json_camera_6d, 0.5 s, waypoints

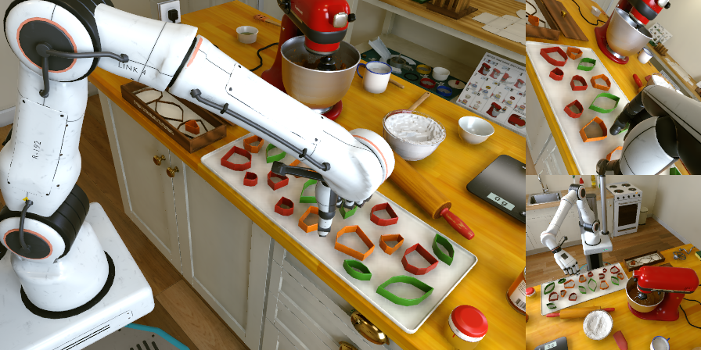R 130 83 898, -7 73 68, 26 -64 72, 28, tips 21 32 177, 22 101 178, 9 61 105, -14 57 94, -30 56 84. Base. Camera 1649, 6 -74 -67
{"arm": {"position": [0.130, 0.083, 0.898], "rotation": [-0.962, -0.231, 0.146, 0.264, -0.641, 0.721], "gripper": 0.028, "thumb": [0.021, 0.032, 0.177], "index": [0.022, 0.101, 0.178], "middle": [0.009, 0.061, 0.105], "ring": [-0.014, 0.057, 0.094], "little": [-0.030, 0.056, 0.084]}, "base": [0.000, 0.000, 0.000]}

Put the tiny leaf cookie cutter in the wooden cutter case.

{"arm": {"position": [0.203, 0.161, 0.854], "rotation": [-0.841, -0.400, 0.365, 0.538, -0.538, 0.649], "gripper": 0.027, "thumb": [0.021, 0.032, 0.177], "index": [0.022, 0.100, 0.178], "middle": [0.009, 0.062, 0.106], "ring": [-0.014, 0.057, 0.094], "little": [-0.030, 0.055, 0.084]}, "base": [0.000, 0.000, 0.000]}
